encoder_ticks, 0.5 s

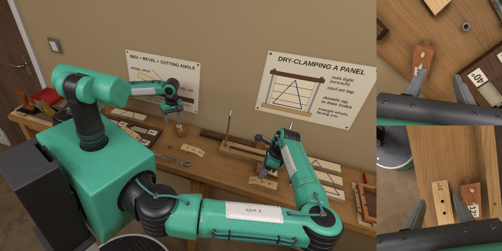R joints 94 58 -97 96 -74 82 -76, 589 -321 85, -9 23 -97, 93 37 0, 54. L joints 74 44 -70 107 81 -101 121, 565 203 85, 0 -1 -100, -87 49 -1, 54. Torso joints 599. Base. Camera -155 -550 885, 59 52 -62, 68 -74 2
3123,2707,939,3137,1204,2982,1187,54,2892,2543,1252,3264,2974,899,3423,54,599,0,0,2048

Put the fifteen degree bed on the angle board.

3118,2728,935,2952,1205,3032,987,54,2904,2467,1236,3187,2952,902,3357,54,598,0,0,2048
